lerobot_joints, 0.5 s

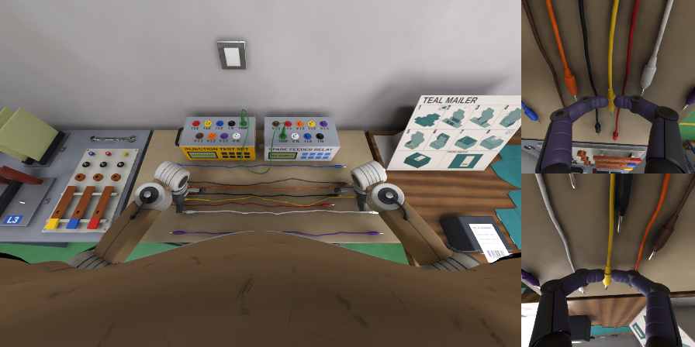R joints -2 24 -21 101 4 -95 21, 302 -385 18, 4 -37 -93, 100 -5 7, 6, tips 0 -12 129, 0 11 130. L joints -1 17 -23 102 -4 -98 31, 299 306 15, 4 27 -96, -100 -5 -6, 6, tips 0 16 130, 0 -7 132. Torso joints 671. Base. Head 0 63. Camera 78 -1 670, 45 0 -89, 0 -100 0
{"right_j1.pos": -2.3, "right_j2.pos": 24.1, "right_j3.pos": -20.7, "right_j4.pos": 100.7, "right_j5.pos": 4.4, "right_j6.pos": -95.4, "right_j7.pos": 21.4, "right_grip.pos": 5, "right_thumb_x.pos": 0.0, "right_thumb_y.pos": -12.4, "right_thumb_z.pos": 129.4, "right_index_x.pos": 0.0, "right_index_y.pos": 10.5, "right_index_z.pos": 130.3, "left_j1.pos": -1.2, "left_j2.pos": 16.7, "left_j3.pos": -22.7, "left_j4.pos": 101.8, "left_j5.pos": -3.8, "left_j6.pos": -98.1, "left_j7.pos": 30.5, "left_grip.pos": 5, "left_thumb_x.pos": 0.0, "left_thumb_y.pos": 15.6, "left_thumb_z.pos": 130.4, "left_index_x.pos": 0.0, "left_index_y.pos": -7.2, "left_index_z.pos": 131.7, "t1.pos": 671.1, "forward.pos": 0.0, "left.pos": 0.0, "turn_left.pos": 0.0, "pan.pos": 0.0, "tilt.pos": 63.0}

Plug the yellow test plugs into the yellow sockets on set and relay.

{"right_j1.pos": -0.5, "right_j2.pos": 33.1, "right_j3.pos": -31.9, "right_j4.pos": 118.3, "right_j5.pos": 13.7, "right_j6.pos": -89.7, "right_j7.pos": 49.0, "right_grip.pos": 0, "right_thumb_x.pos": 0.0, "right_thumb_y.pos": -2.7, "right_thumb_z.pos": 123.5, "right_index_x.pos": 0.0, "right_index_y.pos": -5.6, "right_index_z.pos": 120.4, "left_j1.pos": -1.2, "left_j2.pos": 24.2, "left_j3.pos": -29.9, "left_j4.pos": 117.8, "left_j5.pos": 4.8, "left_j6.pos": -88.5, "left_j7.pos": 53.3, "left_grip.pos": 0, "left_thumb_x.pos": 0.0, "left_thumb_y.pos": 0.4, "left_thumb_z.pos": 121.2, "left_index_x.pos": 0.0, "left_index_y.pos": 15.7, "left_index_z.pos": 115.4, "t1.pos": 671.2, "forward.pos": 0.1, "left.pos": 0.0, "turn_left.pos": 0.0, "pan.pos": -0.2, "tilt.pos": 62.8}
